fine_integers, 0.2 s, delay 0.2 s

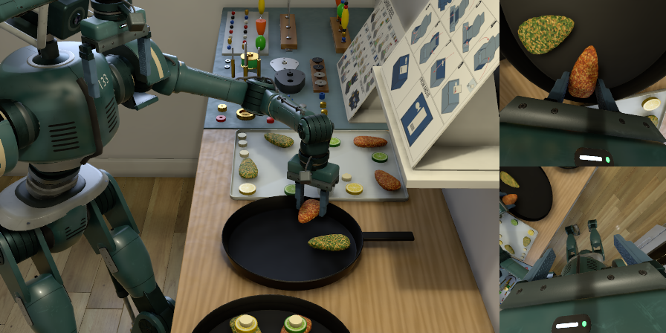R 346 -67 475, 0 0 -100, 0 -100 0, 110. L 506 325 53, 1 -1 -100, -98 -18 0, 48. Base. Camera 1280 -796 1014, -55 64 -53, 76 65 -1
34607,-6669,47506,31410,3,4,11000,50612,32533,5275,24119,-20087,152,4837,0,0,0

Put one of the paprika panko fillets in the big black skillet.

34599,-6685,47498,31409,1,3,11000,50625,32293,4396,24021,-20222,43,4613,1,0,0
